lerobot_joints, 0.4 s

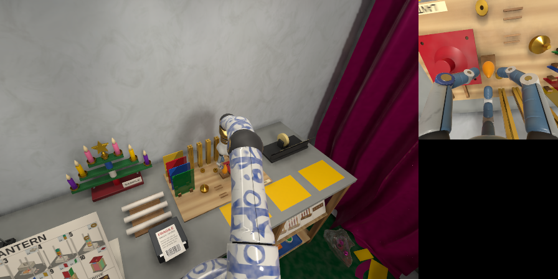R joints 30 68 9 53 -9 61 -76, 616 -277 99, -1 0 -100, 59 81 0, 38, tips 0 -27 146, 23 14 147, -24 14 147. Torso joints 581. Base. Camera 16 113 858, 68 -34 -65, -45 -89 0
{"j1.pos": 30.3, "j2.pos": 67.5, "j3.pos": 8.7, "j4.pos": 52.8, "j5.pos": -9.2, "j6.pos": 60.7, "j7.pos": -76.4, "grip.pos": 27, "thumb_x.pos": 0.0, "thumb_y.pos": -26.8, "thumb_z.pos": 146.3, "index_x.pos": 23.4, "index_y.pos": 13.6, "index_z.pos": 146.6, "middle_x.pos": -24.0, "middle_y.pos": 13.6, "middle_z.pos": 146.6, "t1.pos": 581.4, "forward.pos": 0.0, "left.pos": 0.0, "turn_left.pos": 0.0}

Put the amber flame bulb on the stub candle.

{"j1.pos": 30.0, "j2.pos": 71.7, "j3.pos": 8.4, "j4.pos": 52.1, "j5.pos": -9.5, "j6.pos": 57.1, "j7.pos": -76.2, "grip.pos": 27, "thumb_x.pos": 0.0, "thumb_y.pos": -27.0, "thumb_z.pos": 146.8, "index_x.pos": 23.3, "index_y.pos": 13.6, "index_z.pos": 146.6, "middle_x.pos": -23.6, "middle_y.pos": 13.6, "middle_z.pos": 146.6, "t1.pos": 581.5, "forward.pos": 0.0, "left.pos": -0.1, "turn_left.pos": 0.0}
